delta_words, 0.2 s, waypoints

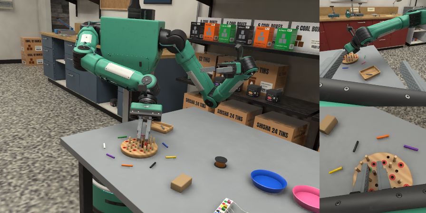R -30 380 825, -4 68 -73, -100 0 5, 15. L 238 189 1146, -91 9 -41, -39 17 90, 110. Camera 435, 2 31 95, 100 -7 0

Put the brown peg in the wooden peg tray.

R down 6 away 1 tipaway 0 L right 0 tipaway 0
